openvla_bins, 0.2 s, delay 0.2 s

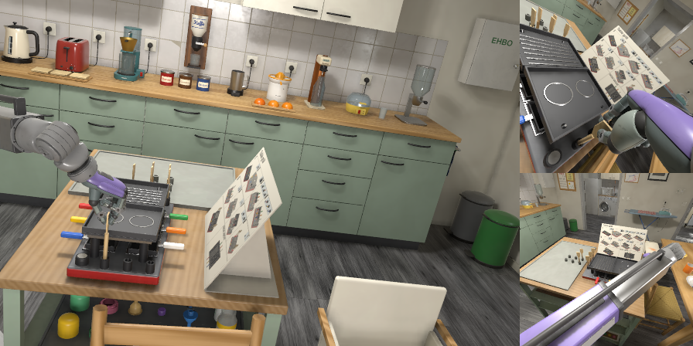R -357 106 1154, -13 93 35, 85 -8 53, 1, tips 15 40 122, 23 60 122, 6 52 123, -8 29 65, -17 32 57. Base. Camera 1580, 17 -92 -34

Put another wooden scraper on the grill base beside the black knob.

128 133 130 128 128 128 0 128 128 128 128 128 128 128 128 128 128 128 128 128 128 128 128 128 128
